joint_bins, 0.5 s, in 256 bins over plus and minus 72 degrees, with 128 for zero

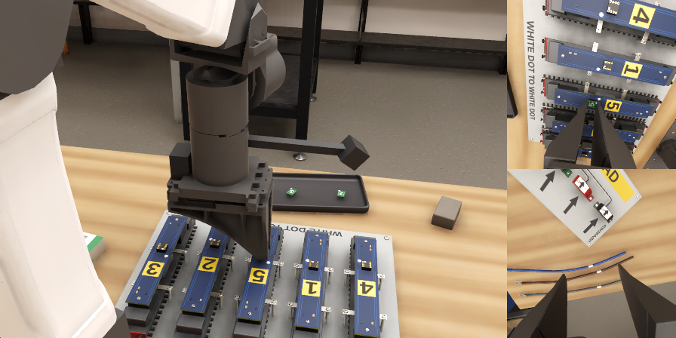R joints 0 26 73 82 89 1, 399 -294 119, -2 2 -100, 2 100 2, 75. L joints 17 -5 124 61 89 108, 288 180 58, -1 -2 -100, -100 0 1, 14. Camera -162 121 436, 84 13 -53, 17 -99 1

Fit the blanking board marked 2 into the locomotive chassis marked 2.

128 128 128 128 128 128 255 128 128 127 130 128 128 98
